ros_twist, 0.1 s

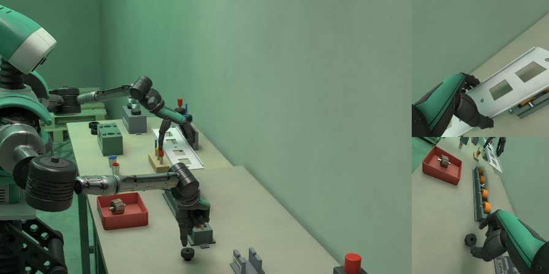R 441 -284 69, 0 0 -100, 45 89 0, 29, tips 15 17 125, 15 77 125, 6 43 74, -10 40 66, -21 39 60. L 522 205 153, 1 -2 -100, -100 2 -1, 84, tips 14 3 124, 21 -96 126, 4 -96 126, -13 -97 122, -27 -94 108. Base. Camera 89 -1733 796, 25 92 -30, 96 -26 1

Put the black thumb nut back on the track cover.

right_twist: {linear: {x: 0.000, y: 0.000, z: 0.000}, angular: {x: 0.00, y: 0.00, z: 0.00}}
right_gripper: {position: 0.028}
right_thumb: {thumb_x: 0.000, thumb_y: 0.000, thumb_z: 0.000}
right_index: {index_x: 0.000, index_y: 0.000, index_z: 0.000}
right_middle: {middle_x: 0.000, middle_y: 0.000, middle_z: 0.000}
right_ring: {ring_x: 0.000, ring_y: 0.000, ring_z: 0.000}
right_little: {little_x: 0.000, little_y: 0.000, little_z: 0.000}
left_twist: {linear: {x: 0.000, y: 0.000, z: 0.000}, angular: {x: 0.00, y: 0.00, z: 0.00}}
left_gripper: {position: 0.069}
left_thumb: {thumb_x: 0.000, thumb_y: 0.000, thumb_z: 0.000}
left_index: {index_x: 0.000, index_y: 0.000, index_z: 0.000}
left_middle: {middle_x: 0.000, middle_y: 0.000, middle_z: 0.000}
left_ring: {ring_x: 0.000, ring_y: 0.000, ring_z: 0.000}
left_little: {little_x: 0.000, little_y: 0.000, little_z: 0.000}
cmd_vel: {linear: {x: 0.000, y: 0.000}, angular: {z: 0.00}}
